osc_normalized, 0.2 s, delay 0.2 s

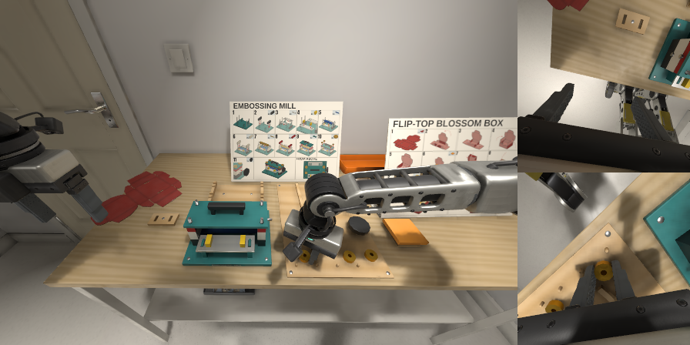R 343 -114 16, 0 0 -100, 48 88 0, 25. L 328 335 191, 0 0 -100, 1 -100 0, 87. Base. Head 0 37. Camera 127 0 438, 80 0 -61, 0 -100 0

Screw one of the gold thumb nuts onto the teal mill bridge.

[0.041, 0.113, 0.183, 0.001, -0.002, 0.211, 1.00, 0.000, 0.000, 0.000, 0.000, 0.000, 0.000, -0.58, 0.000, 0.000, 0.000, 0.000, 0.000]
